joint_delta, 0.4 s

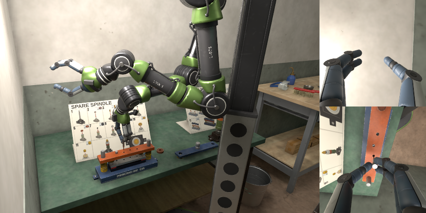R joints -59 13 77 -38 -89 -92, 375 140 956, -4 0 -100, -87 49 3, 4, tips 0 -10 145, 12 11 146, -12 12 146. L joints 17 -20 139 0 -66 0, 512 356 1284, 96 29 4, 4 1 -100, 50, tips 0 35 145, 12 -33 146, -12 -33 147. Torso joints 837. Base. Camera -31 983 1489, 25 -90 -37, -96 -28 4

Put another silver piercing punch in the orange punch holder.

R499503480498511510497t500502499i500499499m500499499 L500500500500501500501t500500500i500500500m500499500 B500500500
